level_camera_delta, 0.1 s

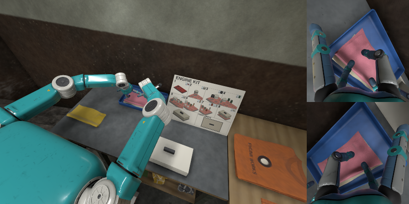R 7 706 706, 16 90 41, -17 43 -88, 27, tips 0 -20 123, 95 0 109, 0 21 123, -97 0 108. L -155 707 760, 12 89 44, 18 -45 87, 27, tips 0 20 123, 93 0 112, 0 -20 123, -97 0 108. Base. Camera 782, 2 72 69, 100 -3 0

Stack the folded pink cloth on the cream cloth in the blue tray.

R502500504504500499501t500499499i501500499m500500499r500500500 L503500505503500499499t500500500i503500497m500500500r501500500 B500500500
